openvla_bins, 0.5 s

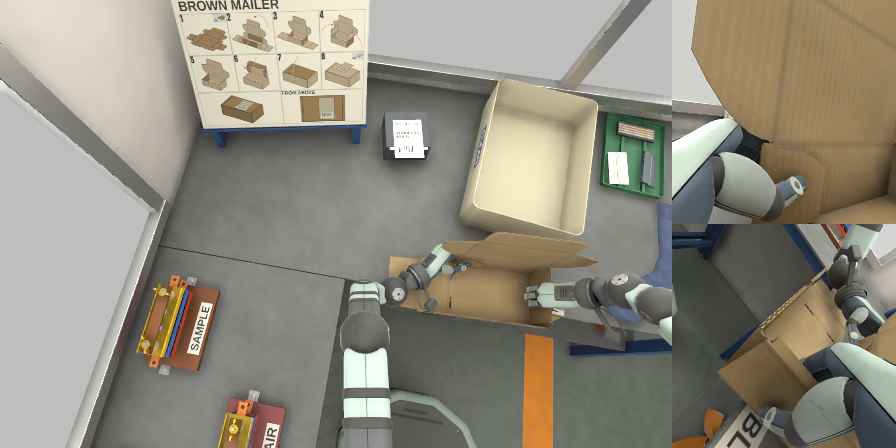R 489 194 967, 6 34 94, -99 -11 11, 13, tips 12 29 103, 16 54 105, 3 55 106, -11 54 102. L 323 92 986, 94 14 31, -18 98 11, 1, tips 15 -34 102, 18 -50 105, 3 -45 102, -10 -42 101. Base. Camera 1827, 0 -33 -94

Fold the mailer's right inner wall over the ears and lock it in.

127 128 127 129 119 130 70 128 122 128 128 133 128 128 133 127 128 132 128 128 128 128 127 129 129 0 129 131 130 128 124 130 129 125 130 127 127 128 128 128 128
